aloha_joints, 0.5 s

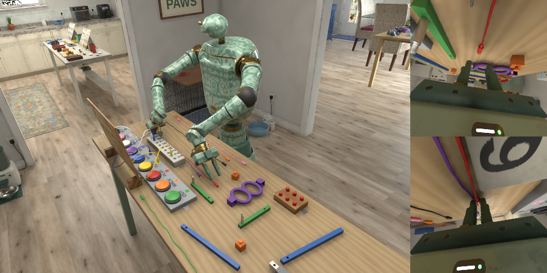R joints 81 7 -109 66 110 -125 19, 509 -164 18, 0 -63 -77, 100 2 -1, 10. L joints 93 48 -122 84 88 -105 -10, 504 482 57, 2 71 -71, -100 4 2, 33. Torso joints 321. Base. Camera 1063 1287 836, -47 -73 -50, -82 57 -6
[1.630, 0.831, -2.121, 1.471, 1.544, -1.824, -0.182, 0.30, 1.420, 0.119, -1.895, 1.149, 1.914, -2.188, 0.324, 0.09, 0.321, 0.000, 0.000, 0.000]

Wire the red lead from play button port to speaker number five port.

[1.630, 0.831, -2.121, 1.472, 1.544, -1.825, -0.182, 0.30, 1.525, 0.144, -1.913, 1.268, 2.067, -2.265, 0.435, 0.00, 0.321, 0.000, 0.000, 0.000]
